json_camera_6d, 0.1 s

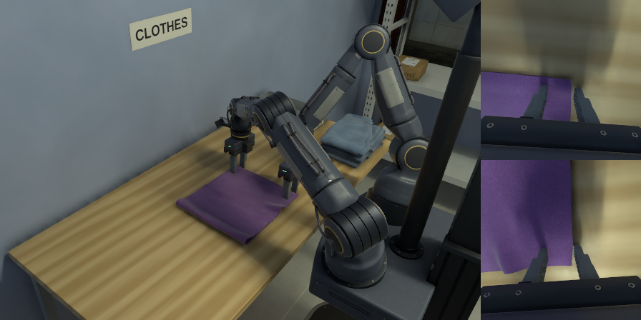R 162 103 1364, -6 85 52, 62 -37 69, 40. L -8 24 1475, -6 86 51, 63 -37 69, 40. Base. Camera 842, 3 -84 -55
{"right": {"position": [0.162, 0.103, 1.364], "rotation": [-0.779, -0.362, 0.511, 0.624, -0.372, 0.687], "gripper": 0.040}, "left": {"position": [-0.008, 0.024, 1.475], "rotation": [-0.778, -0.365, 0.512, 0.625, -0.366, 0.689], "gripper": 0.040}, "base": [0.000, 0.000, 0.000]}

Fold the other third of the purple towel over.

{"right": {"position": [0.162, 0.105, 1.365], "rotation": [-0.779, -0.360, 0.513, 0.624, -0.365, 0.691], "gripper": 0.037}, "left": {"position": [-0.008, 0.026, 1.476], "rotation": [-0.778, -0.363, 0.513, 0.625, -0.367, 0.689], "gripper": 0.037}, "base": [0.000, 0.000, 0.000]}
